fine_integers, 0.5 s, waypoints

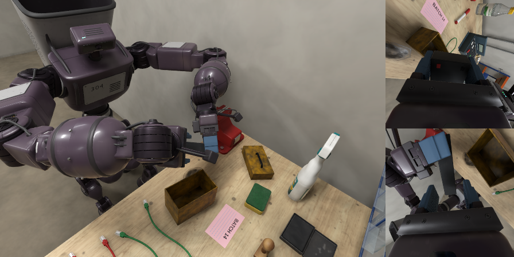R 782 -75 265, -18 68 -71, 50 -55 -66, 54. L 808 25 208, 60 -43 -67, 42 -55 72, 66. Camera 1049 -362 683, -48 58 -66, 73 68 7
78211,-7468,26547,-22478,-7061,-480,5400,80779,2501,20761,22222,8672,5801,6586

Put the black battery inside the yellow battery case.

78147,-7091,27152,-22616,-6812,-90,5400,80786,2290,21236,21867,9022,5723,5590
